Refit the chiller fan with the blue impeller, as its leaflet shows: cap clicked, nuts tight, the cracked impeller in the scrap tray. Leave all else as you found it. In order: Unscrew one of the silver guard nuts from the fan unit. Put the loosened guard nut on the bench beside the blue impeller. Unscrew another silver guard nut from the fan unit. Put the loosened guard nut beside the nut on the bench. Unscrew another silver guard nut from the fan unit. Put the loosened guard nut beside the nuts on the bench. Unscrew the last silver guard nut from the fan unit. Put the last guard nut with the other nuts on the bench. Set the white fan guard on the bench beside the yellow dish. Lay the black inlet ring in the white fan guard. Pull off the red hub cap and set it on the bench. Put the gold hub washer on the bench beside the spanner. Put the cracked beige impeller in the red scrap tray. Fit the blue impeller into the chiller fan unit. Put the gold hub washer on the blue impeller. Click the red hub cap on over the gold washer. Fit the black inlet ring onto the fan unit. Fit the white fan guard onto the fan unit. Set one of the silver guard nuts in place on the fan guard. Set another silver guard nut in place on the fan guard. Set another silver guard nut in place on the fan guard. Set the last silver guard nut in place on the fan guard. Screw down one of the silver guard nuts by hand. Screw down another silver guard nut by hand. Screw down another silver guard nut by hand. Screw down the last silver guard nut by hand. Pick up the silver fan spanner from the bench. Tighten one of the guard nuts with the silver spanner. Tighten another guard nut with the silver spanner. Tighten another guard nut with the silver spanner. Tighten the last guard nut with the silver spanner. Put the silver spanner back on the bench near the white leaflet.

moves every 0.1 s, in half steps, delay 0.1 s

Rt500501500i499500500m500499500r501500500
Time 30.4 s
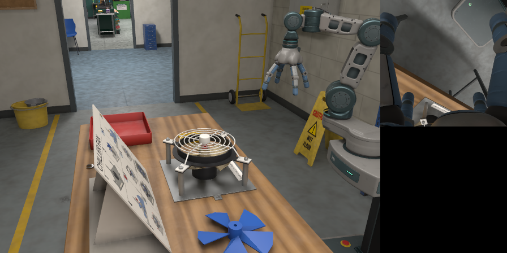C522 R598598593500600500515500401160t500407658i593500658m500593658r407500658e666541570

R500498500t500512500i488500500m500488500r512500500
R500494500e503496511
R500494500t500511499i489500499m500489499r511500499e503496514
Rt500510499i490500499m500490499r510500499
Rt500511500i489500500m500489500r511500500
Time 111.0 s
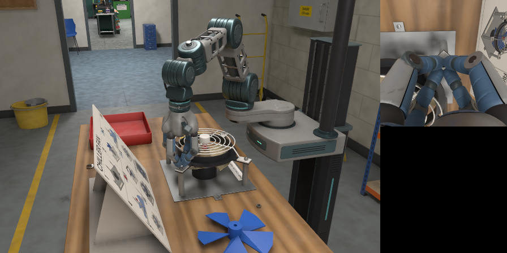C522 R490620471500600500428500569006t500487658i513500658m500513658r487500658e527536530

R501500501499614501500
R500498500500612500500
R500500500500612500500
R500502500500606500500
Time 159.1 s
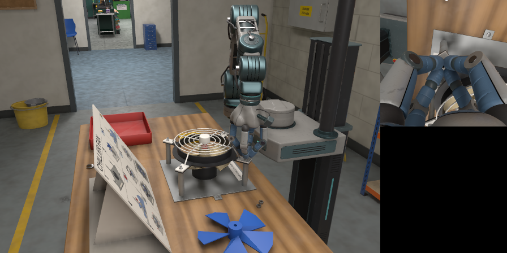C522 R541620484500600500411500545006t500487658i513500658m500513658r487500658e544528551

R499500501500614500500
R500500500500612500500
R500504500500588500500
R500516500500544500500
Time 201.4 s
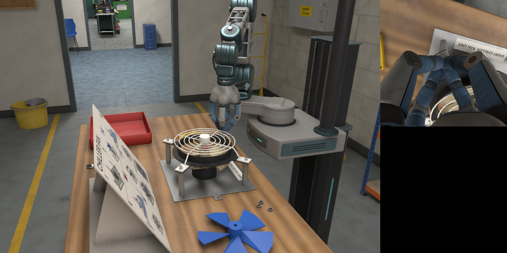C522 R528620535500600500454500411006t500487658i513500658m500513658r487500658e550522595

R500500500500612500500
R500500500500612500500
R500500500500612500500
R500500500499612501500
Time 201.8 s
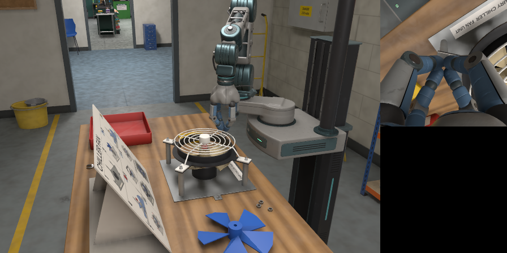C522 R528620535500600501403500474006t500487658i513500658m500513658r487500658e550522595

R500500500499614501500
R500500500497614500500
R500500500499612499500
R500500500500612500500
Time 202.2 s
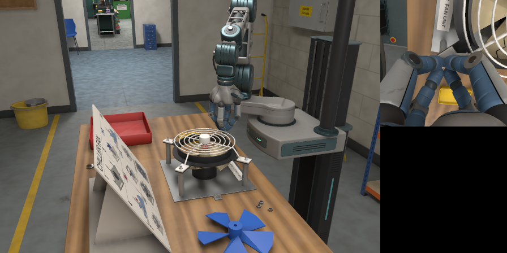C522 R528620535500600500416500554006t500487658i513500658m500513658r487500658e551522595

R500500500500612500500e504496496
R500500500500614500500
R501500504500614500500
R499506499499588501500
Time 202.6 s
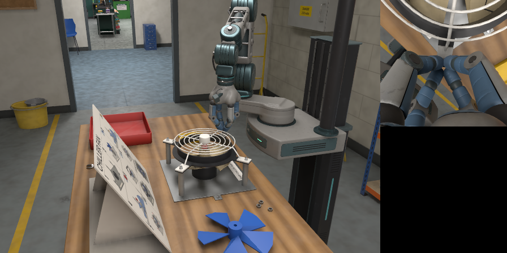C522 R529619535500600500484500599006t500487658i513500658m500513658r487500658e551522595

R499516499500544500500
R501518501500484500500
R500510500500426500500
R500504500500390500500
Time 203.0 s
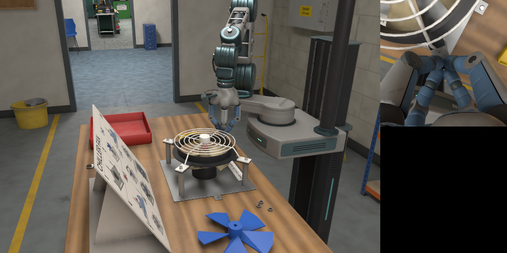C522 R528622535500600500499500600006t500487658i513500658m500513658r487500658e550521594

R500504500500378500500i499500499r501500499
R500502500500376500500
R500502500501376499500
R500504500501376499500r502500499
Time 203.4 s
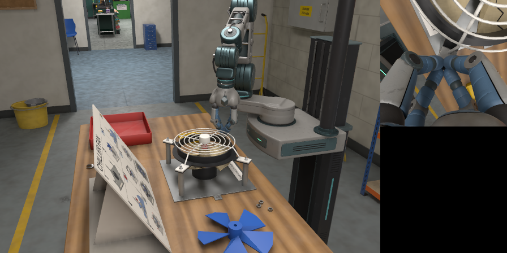C522 R528622535499600500423500563006t500487658i513500658m500513658r487500658e550522594

R500504500500376500500i498500499m500498499
R500502500500376500500
R500502500500376500500
R500502500501376501500t500501499
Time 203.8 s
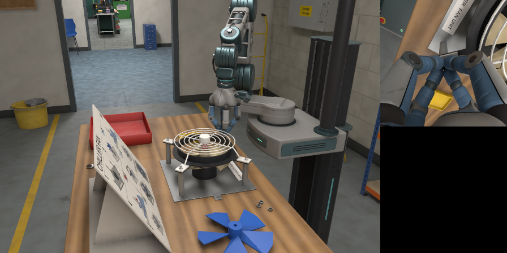C522 R528622535500600500401500490006t500487658i513500658m500513658r487500658e550522594

R500502500501376501500r503500499
R500502500501376499500
R500502500501378499500i498500499m500498499
R500502500500378500500t500502500r503500499
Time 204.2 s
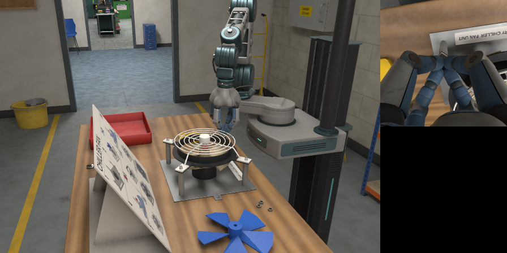C522 R528622535500600500446500416006t500488657i513500657m500513658r487500658e550522594

R500502500501376501500
R500502500501376501500
R500502500500376500500i497500500r503500499
R500502500500376500500i497500499m500497499
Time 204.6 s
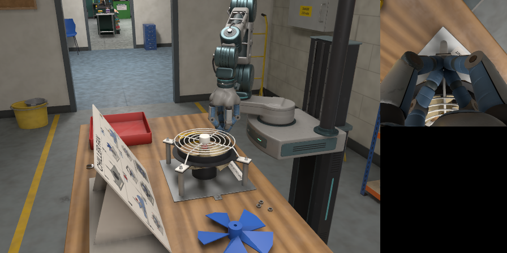C522 R528622535500600500532500405005t500488658i513500657m500512657r488500658e550522594

R500504500501376501500i497500499
R500504500501376501500
R500502500500378500500
R500502500500378500500
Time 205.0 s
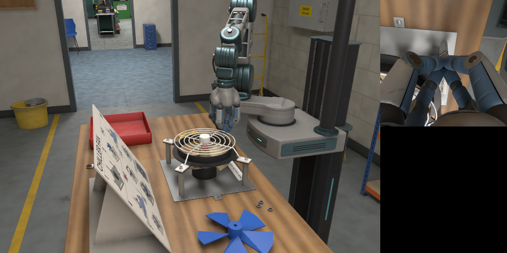C522 R528622535500600500594500466005t500488658i513500658m500512657r488500658e550522594

R500504500501376501500r504500499
R500502500501376501500r504500498
R500502500500376500500t500501499i496500498
R500504500500404500500
